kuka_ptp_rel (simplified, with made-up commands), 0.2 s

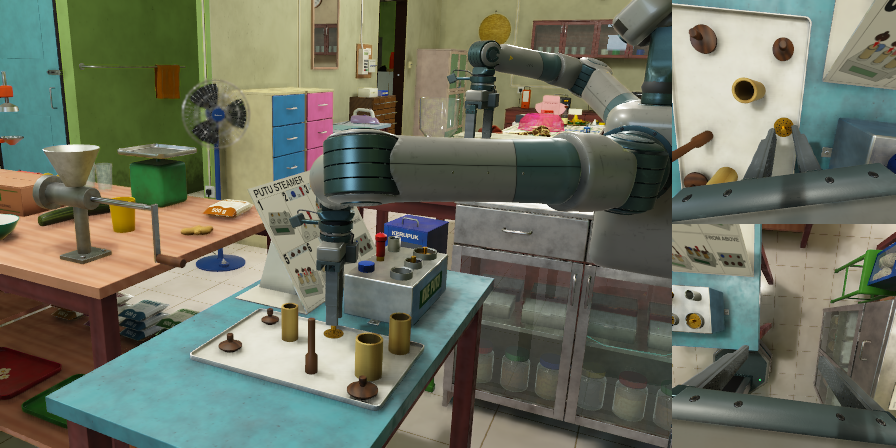R joints 125 60 -104 113 -68 98 -128, 505 -352 320, 0 0 -100, 0 -100 0, 128. L joints 96 50 -112 109 -92 72 -102, 569 291 47, 0 0 -100, 33 -94 0, 29. Torso joints 635. Base. Camera -25 1260 550, 50 -82 -26, -85 -53 2

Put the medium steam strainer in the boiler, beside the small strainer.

L: PTP_REL {A1 -0.68, A2 -0.11, A3 -0.09, A4 -0.38, A5 -0.52, A6 -0.47, A7 -0.08}
